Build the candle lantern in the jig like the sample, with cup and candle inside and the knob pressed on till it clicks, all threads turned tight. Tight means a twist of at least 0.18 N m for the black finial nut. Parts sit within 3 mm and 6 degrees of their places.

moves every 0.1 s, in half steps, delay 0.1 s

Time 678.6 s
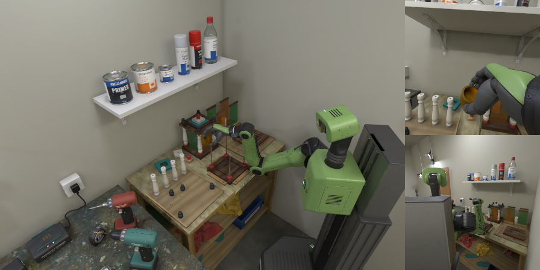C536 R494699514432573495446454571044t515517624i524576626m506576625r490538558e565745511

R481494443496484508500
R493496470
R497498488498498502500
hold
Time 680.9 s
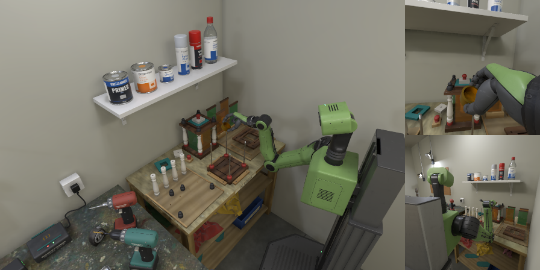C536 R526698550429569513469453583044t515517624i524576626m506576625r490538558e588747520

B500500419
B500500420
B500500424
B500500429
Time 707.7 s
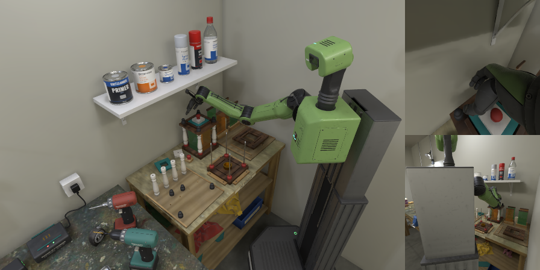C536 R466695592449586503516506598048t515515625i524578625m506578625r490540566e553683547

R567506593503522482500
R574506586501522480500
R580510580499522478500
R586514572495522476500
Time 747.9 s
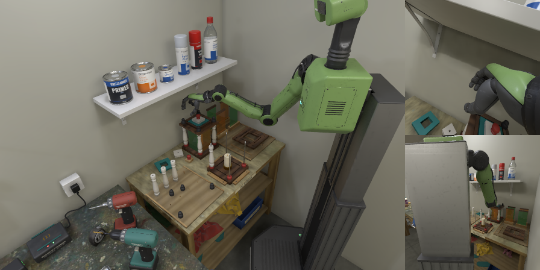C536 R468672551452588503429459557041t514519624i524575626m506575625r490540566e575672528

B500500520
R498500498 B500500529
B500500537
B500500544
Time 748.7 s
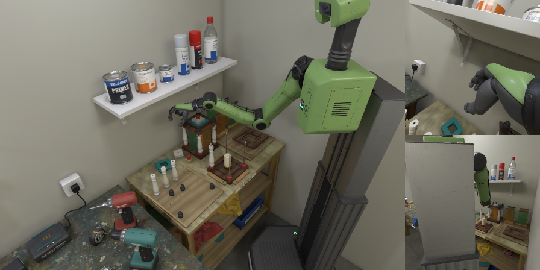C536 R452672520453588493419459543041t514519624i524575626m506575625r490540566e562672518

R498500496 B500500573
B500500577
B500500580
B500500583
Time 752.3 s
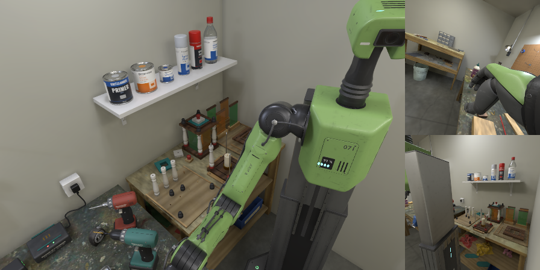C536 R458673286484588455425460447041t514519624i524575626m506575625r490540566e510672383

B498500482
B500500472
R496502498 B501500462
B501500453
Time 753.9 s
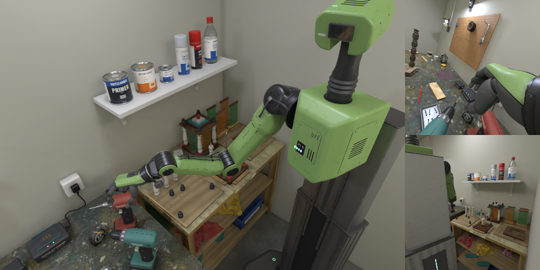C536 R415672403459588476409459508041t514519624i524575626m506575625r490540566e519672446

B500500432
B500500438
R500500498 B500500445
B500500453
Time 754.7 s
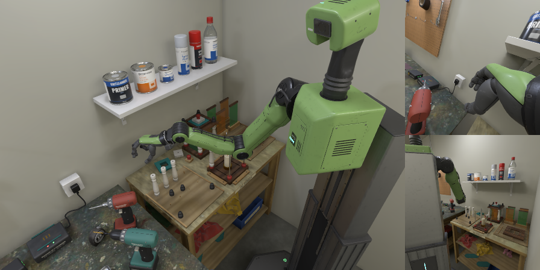C536 R423672456453588489415459535041t514519624i524575626m506575625r490540566e533672465

R500500496
hold
hold
hold
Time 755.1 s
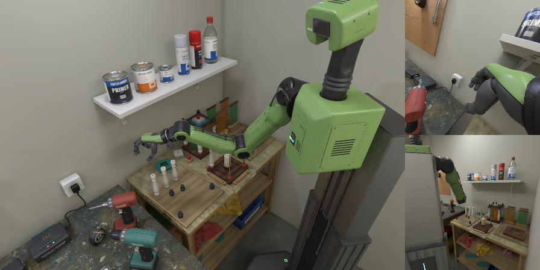C536 R424672457453588490416460536041t514519624i524575626m506575625r490540566e533672465

R501516512500504496500
R503534526500508490500
R506556546499512482500
R511572562499516478500
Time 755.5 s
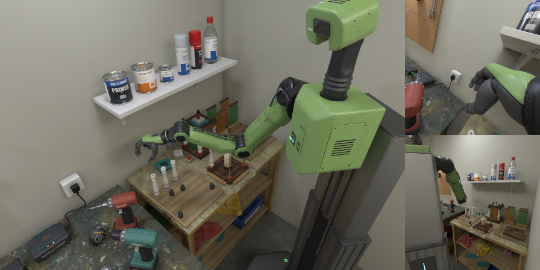C536 R424679462459591491415466540041t514519624i524575626m506575625r490540566e533671467

R518580573499520476500
R522580579499522474500
R526574581499524476500
R532570581501524476500
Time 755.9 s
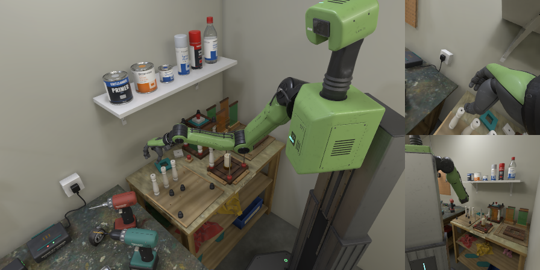C536 R428694476473596495417480551041t514519624i524575626m506575625r490540566e534670471

R538568584501524476500
R540566586501524478500
R544560584501524478500
R546552580501524480500
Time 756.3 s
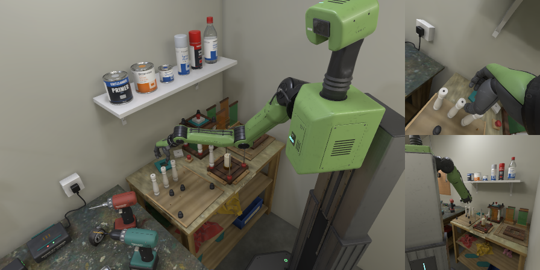C536 R438711495491600499426494567041t514519624i524575626m506575625r490540566e536668479

R539538564501520484500
R530526547502514490500
R517512523502506494500
R506502508
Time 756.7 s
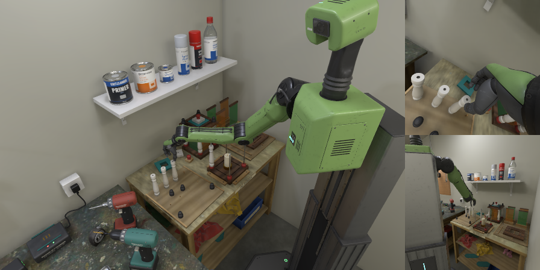C536 R445717505499600500434500575041t514519624i524575626m506575625r490540566e536666482

hold
hold
hold
R500514500500496500500
R500528502502492500500
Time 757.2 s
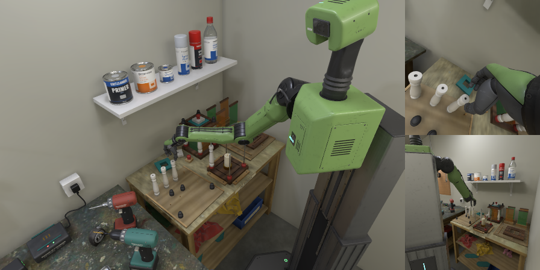C536 R445717506500600500433500574041t514519624i524575626m506575625r490540566e536666482

R500536500502492500500
R500534500500492500500
R500530498500494500500
R500524500500494500500
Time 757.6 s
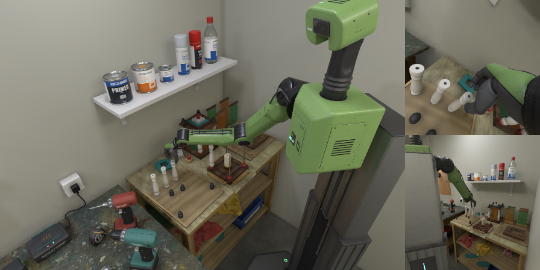C536 R445723506500600501429499571041t514519624i524575626m506575625r490540566e536667481

R500512500
hold
hold
R502500500
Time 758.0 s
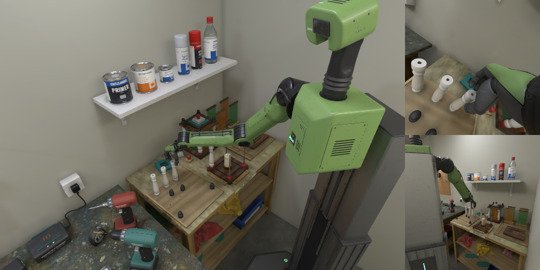C536 R445726506500600501428499569041t514519624i524575626m506575625r490540566e536667480

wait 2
Rt501505500i500494500m500495500
hold
Rt500505500i500494500m500495500
Rt500504500i500494500m500495500
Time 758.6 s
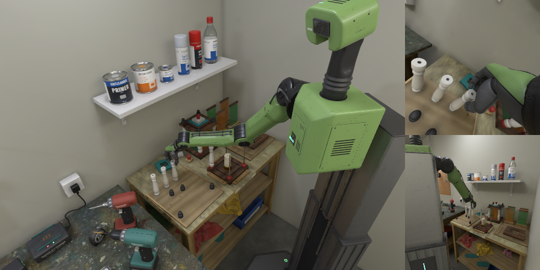C536 R445726506500600501428499569031t515523624i524569626m506570625r490540566e536667480

Rt500504500i500494500m500495500
Ri500494500m500495500
Rt500504500i500494500m500495500
Rt500501500m500495500
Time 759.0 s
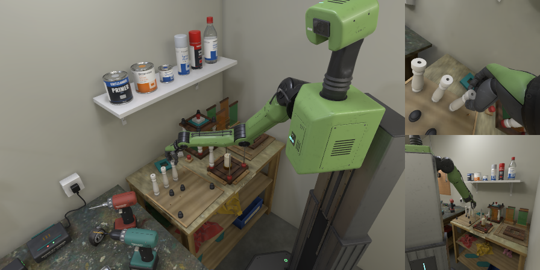C536 R445726506500600501428499569022t515526624i524563626m506564625r490540566e536667480

Rt500499500i500499499m500495500
Rt500502500i500497499m500499500
Rt501510498i499494499m500498499r500500499
Rt502518496i499492498m500496498r500500497
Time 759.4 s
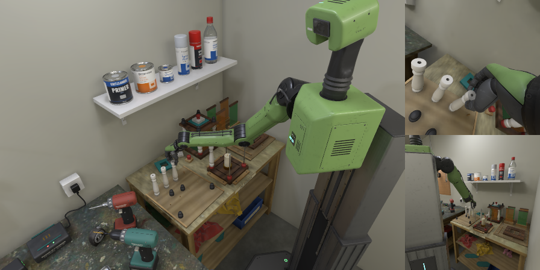C536 R445726506500600501428499569022t515525625i524562626m506562626r490540566e536667480

Rt501516496
Rt501516496i498491497m500493497r500500497
Rr500500497
Rt502516496i498490497
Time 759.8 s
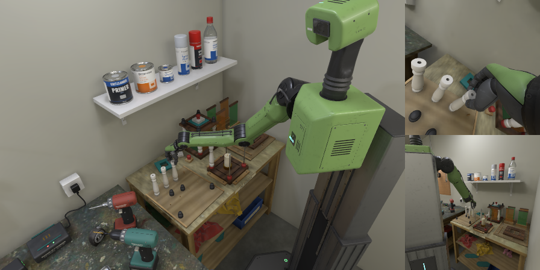C536 R445726506500600501428499569019t514528625i524561626m507562625r490540563e536667480

Rm499493497r500500497
Rr500498498
hold
Ri498491497r500498499
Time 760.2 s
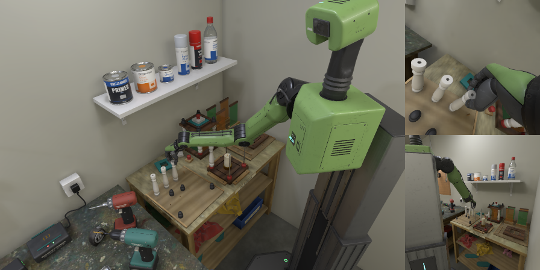C536 R445726506500600501428499569019t514528625i524561626m506562625r490539560e536667480

hold
hold
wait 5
R500490500500502500500
R500480500500504500500
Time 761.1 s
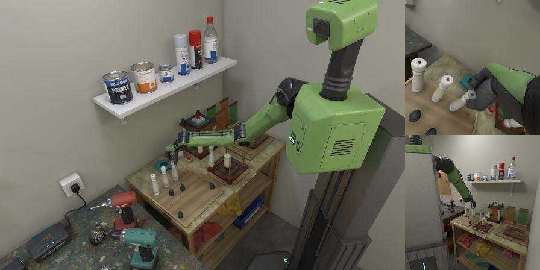C536 R445726506500600501428499569019t514527625i524561626m506562625r490538559e536667480

R500468500500506500500
R500460500500508500500
R500462500500508500500
R500470500
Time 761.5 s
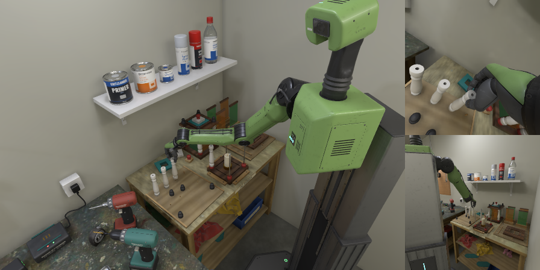C536 R445721506500600501431499572019t514527625i524561626m506562625r490538559e537667482

R500482500500502500500
hold
hold
hold
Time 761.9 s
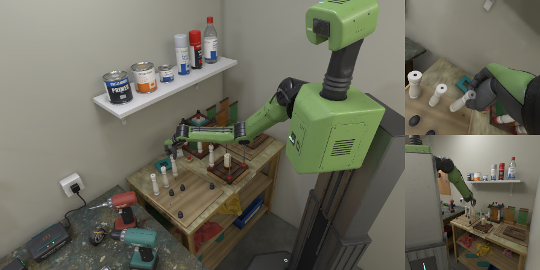C536 R445716506500600501432499574019t514527625i524561626m506562625r490538559e537666482

R497486484500498498500
R496470464500494494500
R495448444500488492500
R494434428500486492500
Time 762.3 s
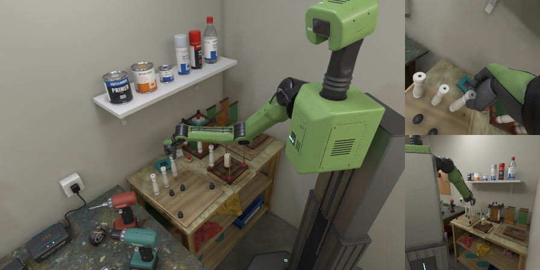C536 R445714503502600501431500572019t514527625i524561626m506562625r490538559e536666481

R494420420498484494500
R494414422498484498500
R494412424498484502500
R496410428498484504500
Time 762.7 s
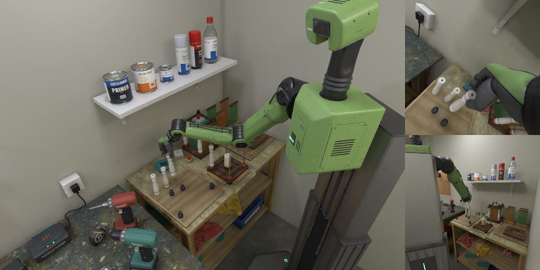C536 R444698487505600501423504564019t514527625i524561626m506562625r490538559e532667477

R501410430498484504500
R505414436498484504500
R508432450498488504500
R508452466498492504500
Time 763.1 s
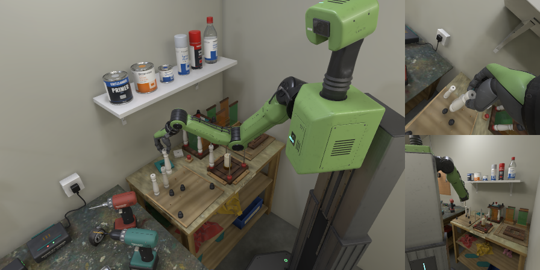C536 R444677472501600500416501554019t514527625i524561626m506562625r490538559e527666470

R505476482
R500492494500498500500
hold
hold
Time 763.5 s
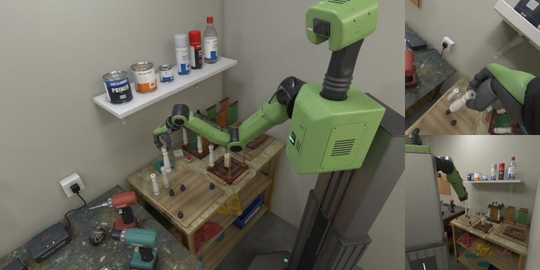C536 R445672469500600499414500551019t514527625i524561626m506562625r490538559e526666469

B500500499
B500500493
B500500482
B500500469
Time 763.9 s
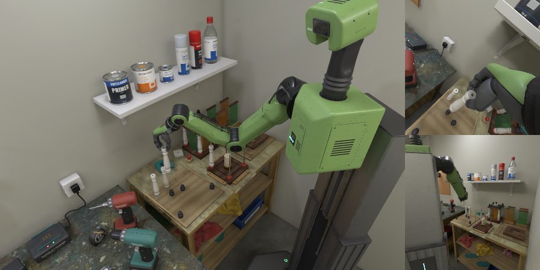C536 R445672470500600499414500552019t514527625i524561626m506562625r490538559e526666470

R502500502 B500500457
B500500446
R502500502 B500500436
B500500429
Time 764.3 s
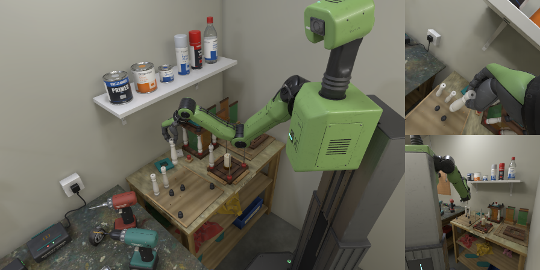C536 R454673487500600499421500561019t514527625i524561626m506562625r490538559e534666477

R502498500 B500500425
R502498500 B500500422
B500500421
B500500422
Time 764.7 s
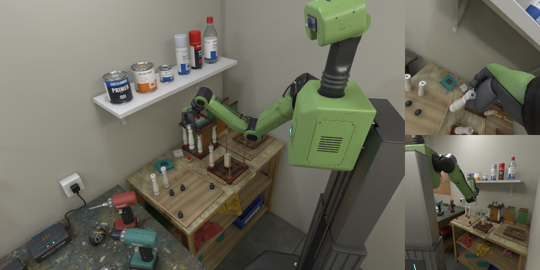C536 R475672515500600500436500577019t514527625i524561626m506562625r490538559e552666489

B500500426
B500500431
B500500439
B500500449
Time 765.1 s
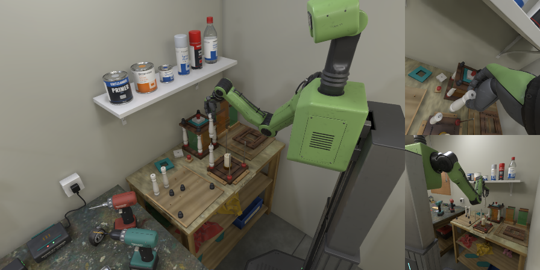C536 R503672539500600500455500589019t514527625i524561626m506562625r490538559e571666496

B500500460
R498500498 B500500472
B500500485
R496500498
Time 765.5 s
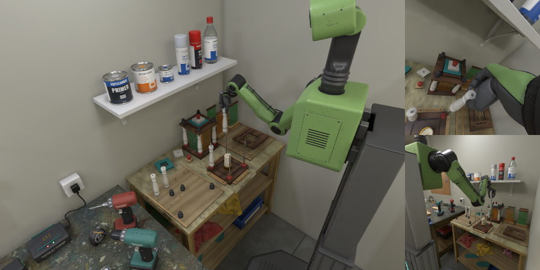C536 R520672549499600500466500594019t514527625i524561626m506562625r490538559e583666498

hold
hold
hold
hold
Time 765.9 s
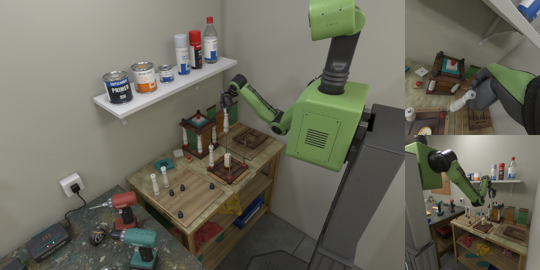C536 R521673550499600499467500594019t514527625i524561626m506562625r490538559e584666498

hold
hold
hold
R502506502500502500500
R504510504
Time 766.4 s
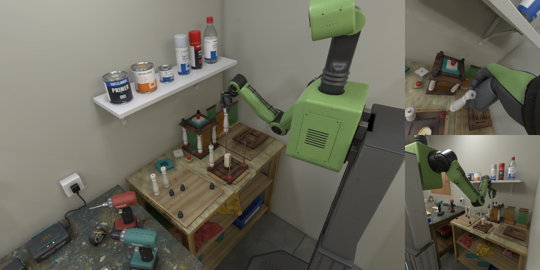C536 R521673550499600499467500594019t514527625i524561626m506562625r490538559e584666498

R504510502500502500500
R502508500
R500506500
R500506500
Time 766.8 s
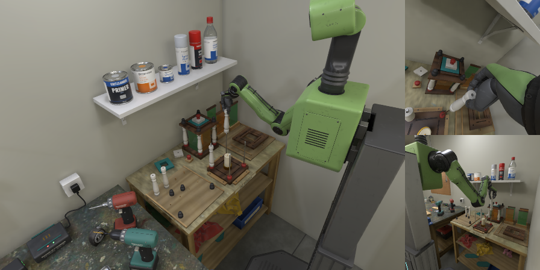C536 R522675550499600499468500595019t514527625i524561626m506562625r490538559e585666498

R500506498
R500506498
R500504500
R500504500
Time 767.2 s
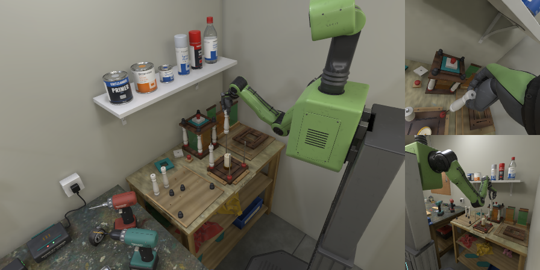C536 R522676550499600499468500595019t514527625i524561626m506562625r490538559e585667498

hold
hold
hold
R498512500500498500500
R498526500
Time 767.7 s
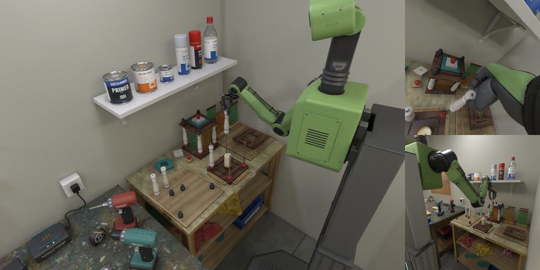C536 R522676550499600499468500595019t514527625i524561626m506562625r490538559e586667498

R500534498500498500500
R502534498500498500500
R500544500500496500500
R500558500500494500500
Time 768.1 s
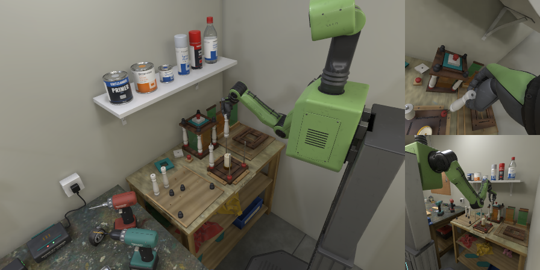C536 R522684550499600499466501594019t514527625i524561626m506562625r490538559e588669496

R500570500500494500500
R500576500500494500500
R500578498500492502500
R500576498500492500500
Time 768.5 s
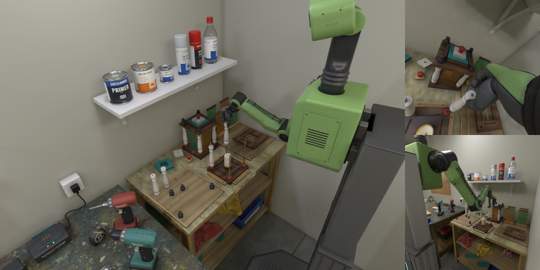C536 R522699550500600499462501592019t514527625i524561626m506562625r490538559e591672492

R500566498500492500500
R500552500
R500540500500496502500
R500532500
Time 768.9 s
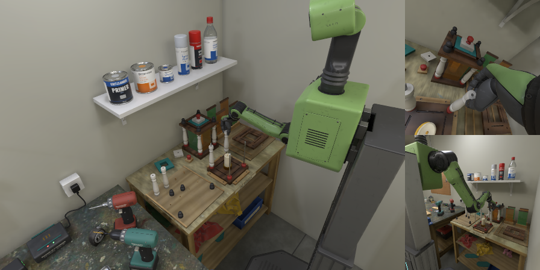C536 R521712550500600499458501591019t514528625i524561626m506562625r490538559e593674488

R500528498500496500500
R500524500
R500516500
hold
